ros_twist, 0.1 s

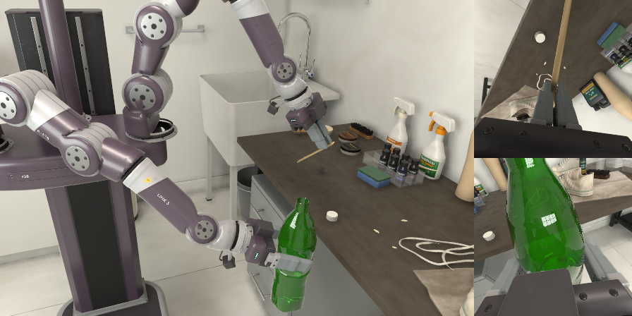R 405 447 835, 23 92 -32, 97 -24 0, 82. L 221 605 996, 20 52 -83, -43 81 40, 9. Camera 922 102 1368, -83 31 -45, 34 94 3

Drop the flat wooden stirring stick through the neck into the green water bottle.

right_twist: {linear: {x: 0.000, y: 0.000, z: 0.000}, angular: {x: 0.00, y: 0.00, z: 0.00}}
right_gripper: {position: 0.073}
left_twist: {linear: {x: 0.136, y: -0.151, z: 0.125}, angular: {x: 0.26, y: -0.51, z: 0.03}}
left_gripper: {position: 0.000}
